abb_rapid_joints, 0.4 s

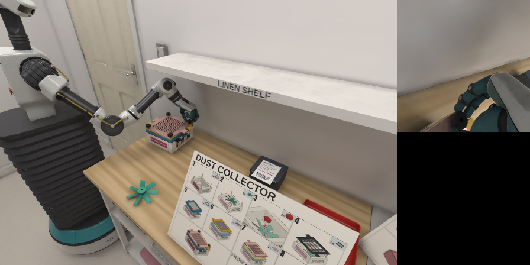R joints 35 29 88 4 -90 36, 554 -485 115, 0 -1 -100, 72 -70 0, 19, tips 15 30 124, 24 64 125, 6 64 125, -10 40 66, -21 39 59. Torso joints 291. Base. Camera -13 -1215 647, 55 63 -55, 75 -66 -1
MoveAbsJ [35.1,29.4,88.2,4.2,-90.2,36.4], vmax, fine, tool0;
g_MoveTo 19.0;
Set_thumb [15.4,30.3,124.4];
Set_index [24.0,64.1,125.4];
Set_middle [6.2,64.5,124.8];
Set_ring [-9.8,40.3,65.7];
Set_little [-21.5,38.9,59.4];
Set_torso [290.9];
Set_base [0.0,0.0,0.0];

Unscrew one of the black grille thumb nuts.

MoveAbsJ [33.3,44.3,86.0,48.7,-79.8,-9.1], vmax, fine, tool0;
g_MoveTo 1.6;
Set_thumb [16.8,55.3,115.1];
Set_index [21.8,50.6,121.1];
Set_middle [5.9,53.7,120.3];
Set_ring [-9.7,40.3,60.4];
Set_little [-20.4,39.9,55.0];
